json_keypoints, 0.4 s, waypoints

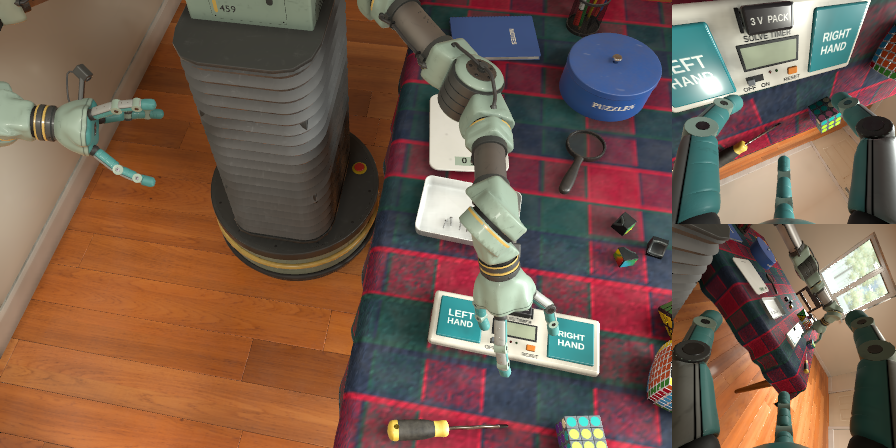R 480 -62 277, -23 94 -25, 86 32 39, 142, tips 0 -82 147, 71 41 147, -71 41 147. L 670 589 105, 35 32 -88, -39 91 17, 111, tips 0 68 150, 53 -30 151, -53 -31 151. Camera 1065 408 1045, -51 -13 -85, -19 98 -4
{"right": {"points": [508.1, -174.9, 307.0, 410.3, -87.8, 245.2, 550.4, -36.4, 308.7], "thumb": [0.0, -81.8, 146.7], "index": [70.7, 40.8, 146.7], "middle": [-70.7, 40.8, 146.7]}, "left": {"points": [628.4, 551.5, 210.7, 645.1, 648.6, 116.1, 695.6, 530.3, 93.7], "thumb": [0.0, 67.6, 149.5], "index": [52.7, -30.4, 150.9], "middle": [-53.1, -30.8, 151.1]}}

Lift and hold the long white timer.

{"right": {"points": [507.8, -174.8, 307.1, 410.1, -87.7, 245.3, 550.1, -36.4, 308.8]}, "left": {"points": [616.7, 517.3, 205.3, 571.3, 587.2, 88.0, 687.4, 478.8, 86.0], "thumb": [0.0, 77.0, 146.2], "index": [66.7, -38.6, 146.2], "middle": [-66.2, -39.0, 146.3]}}
